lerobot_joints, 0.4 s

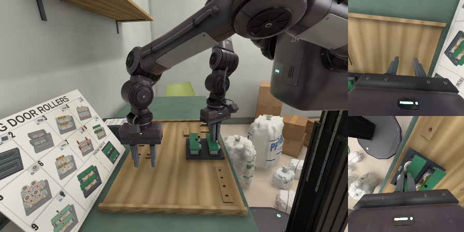R joints 126 0 -130 117 -40 17 -103, 354 0 888, 0 0 -100, 83 56 -1, 7. L joints 108 22 -127 74 -65 24 52, 586 185 903, 0 0 -100, 100 0 0, 40. Torso joints 709. Base. Camera 459 624 1221, 7 -93 -36, -100 -7 -4
{"right_j1.pos": 125.7, "right_j2.pos": -0.5, "right_j3.pos": -130.4, "right_j4.pos": 116.6, "right_j5.pos": -40.1, "right_j6.pos": 16.6, "right_j7.pos": -102.9, "right_grip.pos": 7, "left_j1.pos": 108.0, "left_j2.pos": 22.4, "left_j3.pos": -127.3, "left_j4.pos": 74.0, "left_j5.pos": -65.2, "left_j6.pos": 23.7, "left_j7.pos": 51.7, "left_grip.pos": 36, "t1.pos": 709.0, "forward.pos": 0.0, "left.pos": 0.0, "turn_left.pos": 0.0}

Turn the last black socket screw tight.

{"right_j1.pos": 119.5, "right_j2.pos": 3.9, "right_j3.pos": -124.6, "right_j4.pos": 115.7, "right_j5.pos": -49.5, "right_j6.pos": 13.8, "right_j7.pos": -55.9, "right_grip.pos": 0, "left_j1.pos": 108.1, "left_j2.pos": 22.4, "left_j3.pos": -127.3, "left_j4.pos": 74.1, "left_j5.pos": -65.3, "left_j6.pos": 23.8, "left_j7.pos": 51.7, "left_grip.pos": 36, "t1.pos": 707.9, "forward.pos": 0.0, "left.pos": 0.0, "turn_left.pos": 0.0}
